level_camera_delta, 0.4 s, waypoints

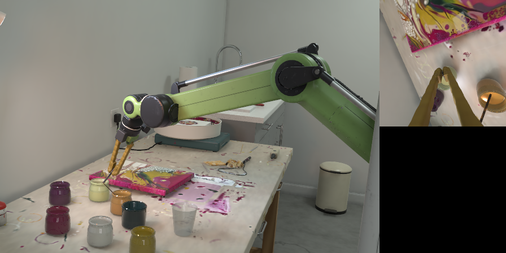R -227 473 1560, -32 91 26, 81 40 -43, 1. Camera 574, 1 19 98, 100 -6 0

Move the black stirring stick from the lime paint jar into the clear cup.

R513462512499497498499
